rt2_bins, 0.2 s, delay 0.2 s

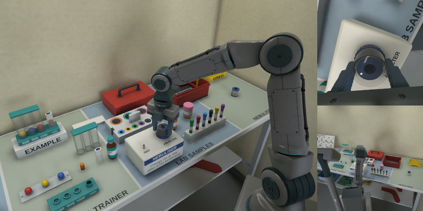R 503 -38 121, 0 0 -100, -100 -1 0, 52. Camera 163 589 736, 41 -71 -57, -86 -50 1

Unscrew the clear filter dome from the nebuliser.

0 127 128 128 128 128 172 159
